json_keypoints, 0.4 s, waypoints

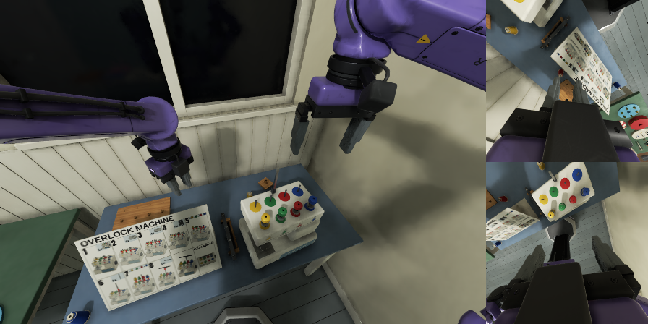R 389 -166 1321, 0 0 -100, 0 -100 0, 94. L 430 167 1150, -1 -1 -100, -82 58 0, 28. Base. Camera 132 -1 1520, 73 -2 -68, -3 -100 0
{"right": {"points": [388.9, -165.8, 1440.9, 389.0, -108.9, 1320.9, 389.1, -222.9, 1321.0]}, "left": {"points": [430.3, 168.0, 1270.4, 410.0, 181.0, 1150.4, 449.0, 153.4, 1150.4]}, "base": [0.0, 0.0, 0.000]}

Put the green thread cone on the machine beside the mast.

{"right": {"points": [389.2, -167.6, 1440.8, 389.3, -110.4, 1320.9, 389.4, -224.4, 1320.7]}, "left": {"points": [431.4, 166.1, 1270.4, 411.0, 179.4, 1150.5, 450.0, 151.8, 1150.3]}, "base": [-22.1, -1.3, 0.127]}
